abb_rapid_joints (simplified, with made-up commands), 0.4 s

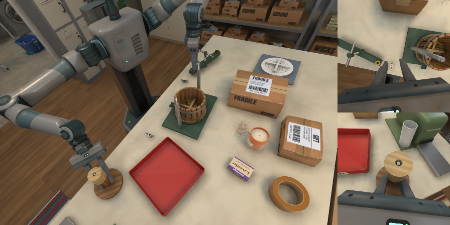R joints 97 83 -103 113 -123 58 -125, 627 -565 34, 62 -16 -77, -25 -97 0, 35. L joints 129 31 -116 113 120 -75 104, 518 135 159, -1 1 -100, 56 -83 -1, 42. Torso joints 607. Base. Camera 1027 -435 731, -52 34 -78, 68 71 -14
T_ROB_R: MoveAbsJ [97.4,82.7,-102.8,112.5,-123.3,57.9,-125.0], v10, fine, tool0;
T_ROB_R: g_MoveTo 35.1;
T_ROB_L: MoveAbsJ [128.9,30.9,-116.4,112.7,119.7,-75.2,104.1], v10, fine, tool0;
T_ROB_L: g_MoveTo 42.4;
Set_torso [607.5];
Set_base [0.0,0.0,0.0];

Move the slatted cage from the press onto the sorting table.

T_ROB_R: MoveAbsJ [97.5,82.6,-102.7,112.4,-123.0,58.1,-125.2], v10, fine, tool0;
T_ROB_R: g_MoveTo 0.0;
T_ROB_L: MoveAbsJ [126.3,15.8,-117.0,99.7,123.6,-71.5,122.1], v300, fine, tool0;
